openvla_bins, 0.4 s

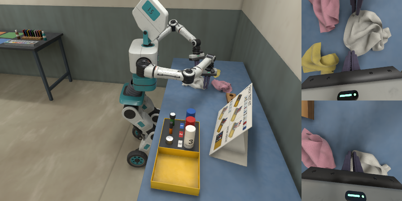R 451 -111 1688, 2 79 61, -100 -2 5, 8. L 415 -247 1821, 12 93 35, -91 24 -33, 2. Base. Camera 888, -1 -82 -57

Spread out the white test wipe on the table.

128 128 128 128 128 128 0 128 128 128 128 128 128 5 128 128 128
